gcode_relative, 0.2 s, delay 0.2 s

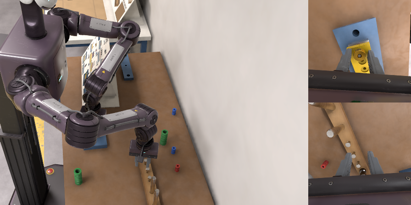R 500 -213 151, 0 0 -100, -100 0 0, 34. L 255 2 83, 0 0 -100, -100 6 0, 34. Base. Camera 515 -1118 1401, 0 71 -70, 99 8 8

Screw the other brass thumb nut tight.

T2 G91 G1 X0.1 Y0.1 Z-0.4 A0.0 B0.1 C-7.8 S2.2
